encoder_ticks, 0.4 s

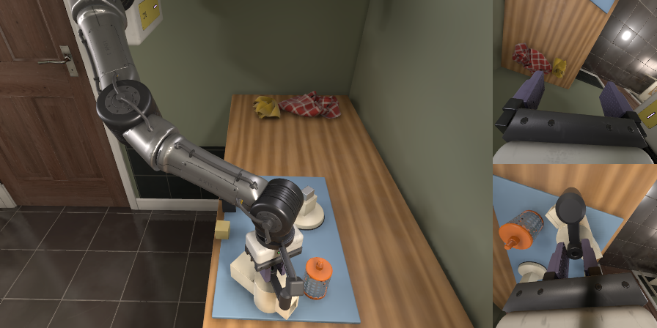R joints 34 57 -29 45 65 -78 -141, 456 -700 134, 0 0 -100, -90 -45 0, 25. L joints 94 16 -66 92 -82 106 5, 495 1 560, -2 -15 -99, -96 -28 7, 94. Torso joints 545. Camera 412 -1063 679, -1 79 -61, 100 2 0
2437,2700,1713,2555,2783,1163,439,25,3118,2229,1294,3091,1120,3257,2109,94,545

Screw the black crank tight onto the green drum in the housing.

2416,2688,1749,2560,2760,1162,781,0,3118,2230,1295,3093,1120,3258,2109,94,545
